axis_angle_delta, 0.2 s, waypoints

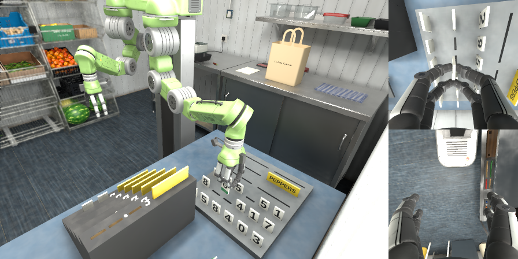R 314 -47 162, 0 0 -100, 0 100 0, 126, tips 18 -74 147, 18 74 147, -18 74 147, -18 -74 147. L 121 670 119, 3 5 -100, -100 -2 -4, 0, tips 18 9 145, 18 -7 145, -18 -4 146, -18 5 146. Base. Camera 594 1031 678, -55 -65 -52, -78 63 4

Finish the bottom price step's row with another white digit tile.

right position: 0.0 -0.1 0.0; rotation: 0.94 0.35 0.01 0.1
left position: 1.4 -2.4 3.5; rotation: 0.50 -0.31 -0.81 11.0; gripper: 0.0; thumb: 0.0 -1.6 -0.8; index: 0.0 2.4 -1.3; middle: 0.0 2.7 -1.6; ring: 0.0 -2.7 -1.5
base: 0.0 0.0 0.0
